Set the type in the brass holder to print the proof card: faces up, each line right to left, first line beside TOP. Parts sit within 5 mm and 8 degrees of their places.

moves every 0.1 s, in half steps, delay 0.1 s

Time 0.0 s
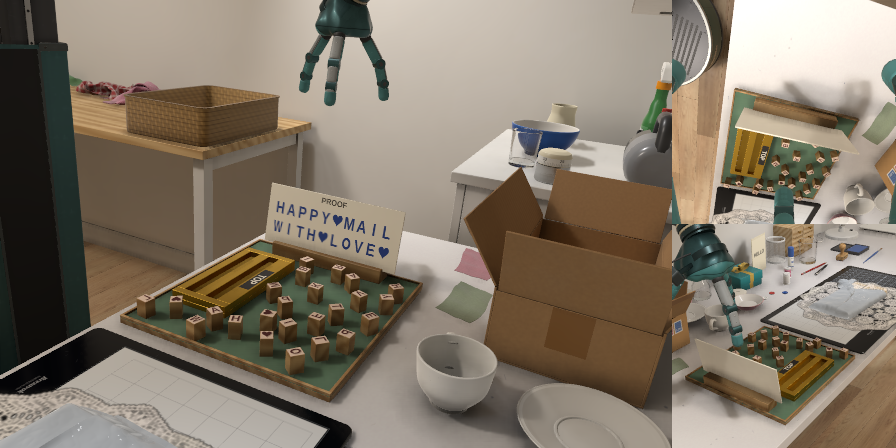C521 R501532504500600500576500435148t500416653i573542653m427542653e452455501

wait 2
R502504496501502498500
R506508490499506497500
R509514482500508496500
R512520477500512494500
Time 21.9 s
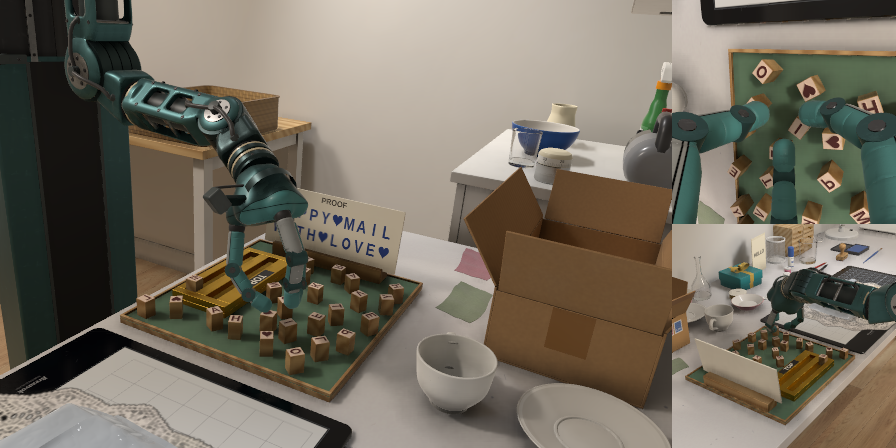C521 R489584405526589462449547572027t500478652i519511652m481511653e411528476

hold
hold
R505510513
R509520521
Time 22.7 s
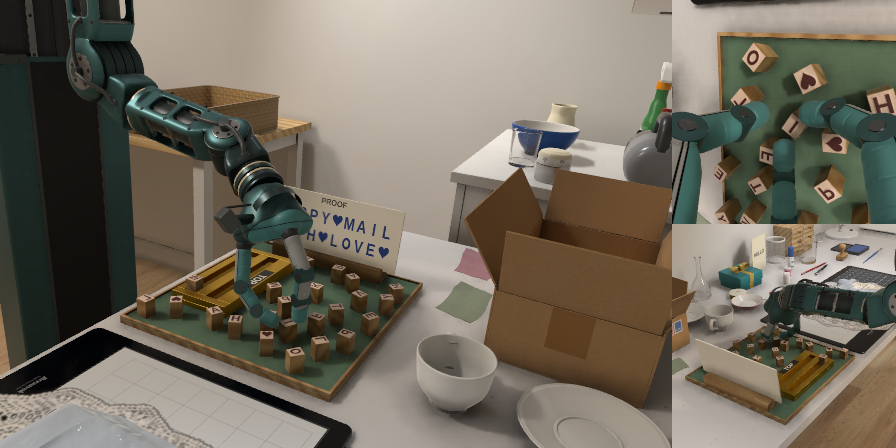C521 R491590408527588461449547572025t500480652i518511652m482510653e412528475

R497504501t500505500i496498500m505497500
R497500501t500501499i498499499m503498498
R497492501t500503498i494496497m507496496
R499480502t500504497i492495495m508495495
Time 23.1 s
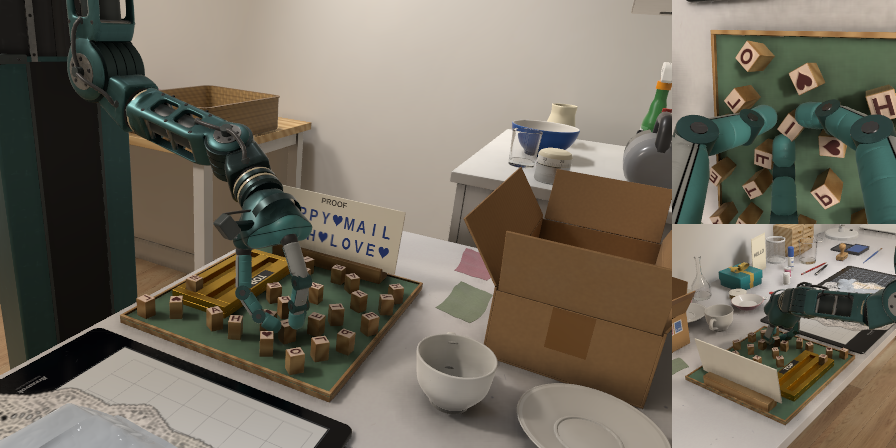C521 R490590409527588461449547572018t500485652i517510653m485509653e411528475

R491458507501508498500
R480442518503520497500t500502499
R460450535507536494500
R443468548506552492500
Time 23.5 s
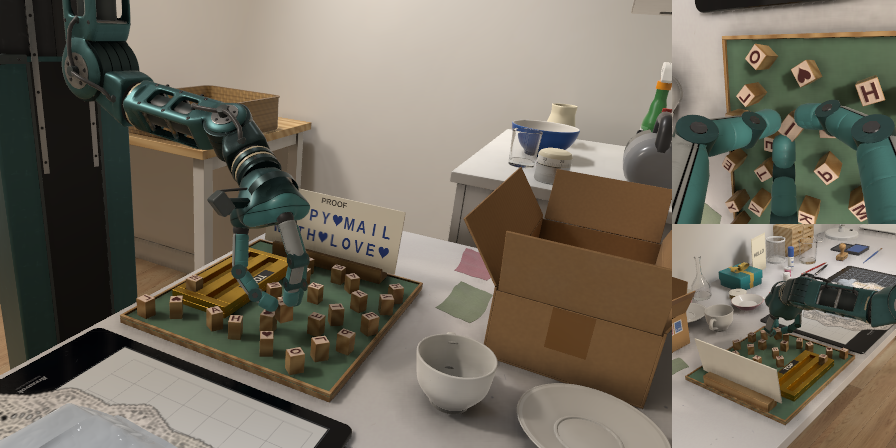C521 R487581411525588460457547577014t500488649i516509652m486508652e406527478

R435484553505560489500
R435494553503562488500
R434500555503562488500
R434502555501562487500
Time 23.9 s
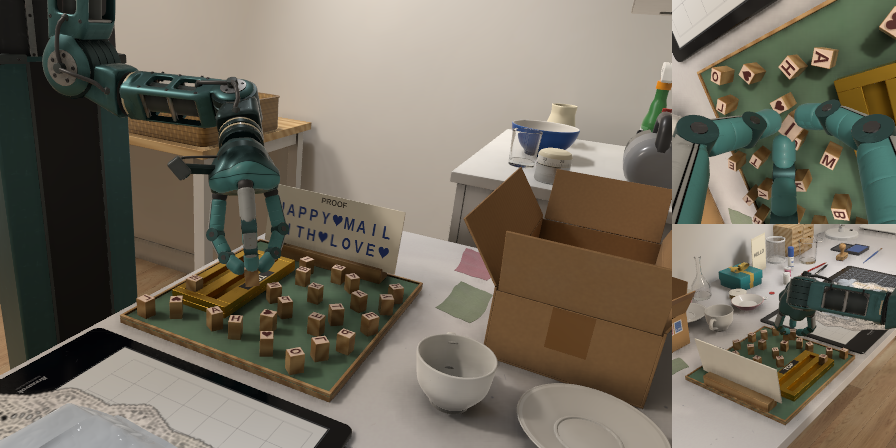C521 R473578423514588455498546589014t500489649i516509652m486508652e400527477

R434502555499562487500
R435504553497560486500
R451512540497546490500
R468522526498530495500
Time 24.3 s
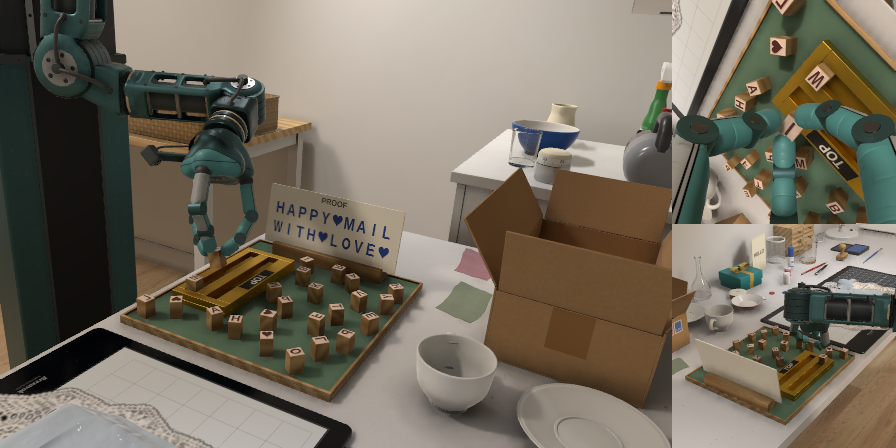C521 R459578434503586450540545580014t500489649i516509652m486508652e399527475

R484518513499516497500
hold
hold
hold
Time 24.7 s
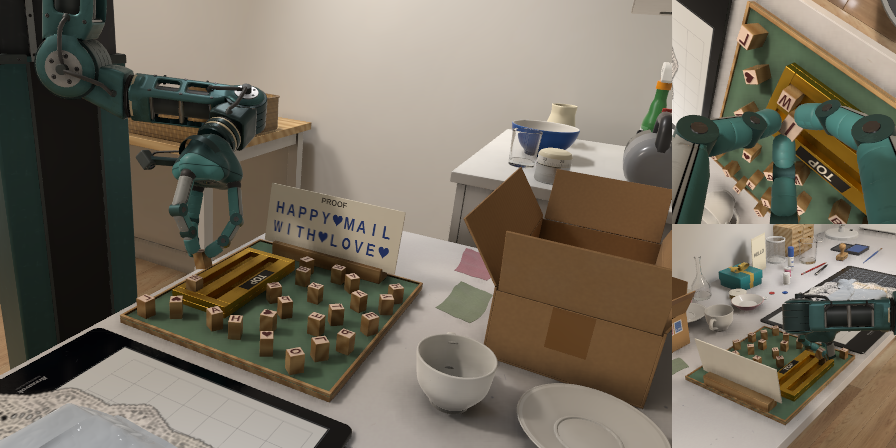C521 R456581436500586449549545575014t500489649i516509652m486508652e400527474

hold
hold
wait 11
R499514497500496500500
R499526493500494500500
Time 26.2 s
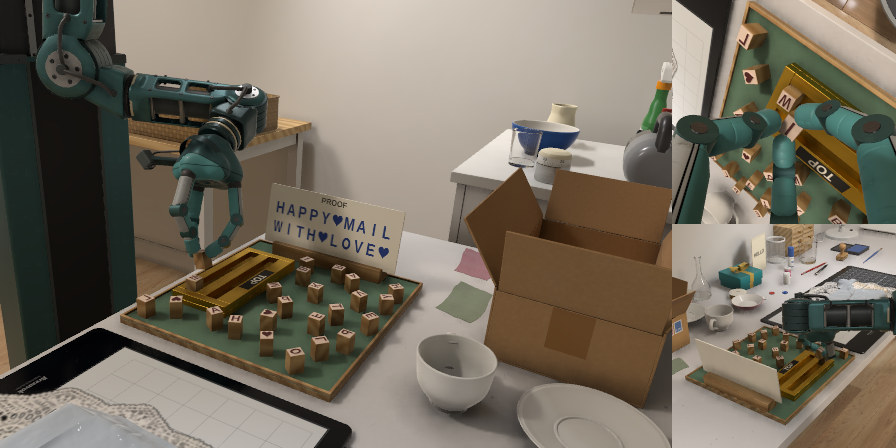C521 R456582436500586449548545576014t500489649i516509652m486508652e400527474

R499528493
R497522497
R498512499
R497504501
